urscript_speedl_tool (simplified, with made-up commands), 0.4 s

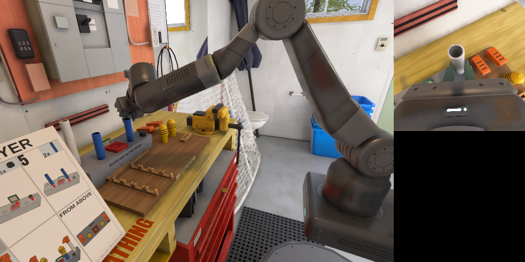R -257 246 708, -47 70 54, 75 0 66, 21. Base. Camera 376, -1 39 92, 100 3 0

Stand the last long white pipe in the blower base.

speedl(in_tool([0.009, -0.001, -0.010, 0.01, 0.01, 0.00]), a=5)
rq_move(176)
set_base([0.000, 0.000, 0.000])
